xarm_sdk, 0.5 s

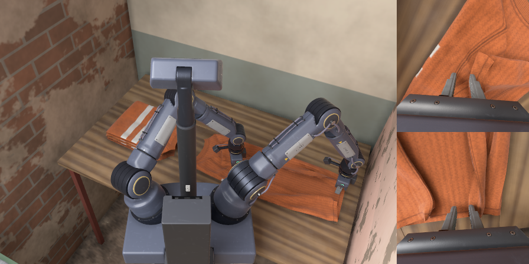R 234 -645 28, 6 -3 -100, 89 -45 6, 26. L 350 -197 38, 6 -3 -100, 100 6 5, 28. Base. Camera -718 -38 1340, 70 0 -71, 0 -100 0
right.set_servo_cartesian([234.0, -644.9, 27.9, 176.3, -0.1, 63.2])
right.set_gripper_position(198)
left.set_servo_cartesian([350.3, -197.2, 38.4, 176.9, 1.6, 93.3])
left.set_gripper_position(219)
base.move(0.0, 0.0, 0.0)

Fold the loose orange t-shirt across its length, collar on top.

right.set_servo_cartesian([210.5, -632.8, 27.4, 179.3, 0.0, 64.0])
left.set_servo_cartesian([322.7, -197.5, 36.8, 179.5, 0.2, 94.1])
base.move(-0.1, 0.0, 0.0)
